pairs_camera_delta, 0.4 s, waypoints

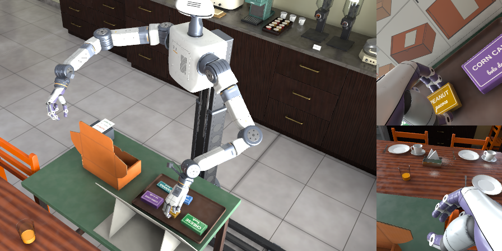R -613 -45 1904, 30 92 23, -73 38 -57, 26, tips 15 26 125, 24 67 125, 6 67 125, -10 40 66, -21 39 60. L -75 387 1809, -6 79 62, 58 -47 66, 41, tips 15 -18 124, 24 -74 125, 6 -74 125, -10 -40 63, -21 -39 57. Base. Camera 1445, 7 -78 -62

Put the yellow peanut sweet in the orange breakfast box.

R: position x=-1 y=+0 z=+1 grip=+1 thumb thumb_x=+0 thumb_y=+0 thumb_z=+0 index index_x=+0 index_y=+0 index_z=+0 middle middle_x=+0 middle_y=+0 middle_z=+0 ring ring_x=+0 ring_y=+0 ring_z=+0 little little_x=+0 little_y=+0 little_z=+0 | L: position x=+1 y=-16 z=-12 rotation rx=+0.2 ry=+0.0 rz=+0.8 grip=-15 thumb thumb_x=+0 thumb_y=-14 thumb_z=-2 index index_x=-1 index_y=+8 index_z=-1 middle middle_x=+0 middle_y=+8 middle_z=-1 ring ring_x=+0 ring_y=+0 ring_z=-5 little little_x=+0 little_y=-1 little_z=-3 | base forward=+0 left=+0 turn_left=+0.0
